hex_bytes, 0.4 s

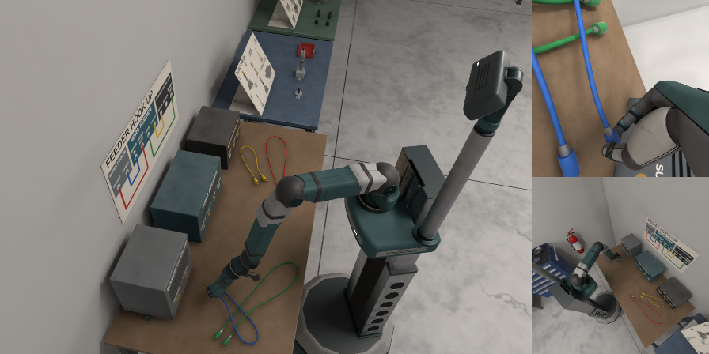R -157 1541 773, -46 83 32, -57 0 -82, 4, tips 15 33 124, 16 60 126, 6 46 62. Base. Camera 2438, 3 75 66, 100 -4 0

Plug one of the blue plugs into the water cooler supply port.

79E8067BD8487D4744FF28008008007FD80C807800800800800800800
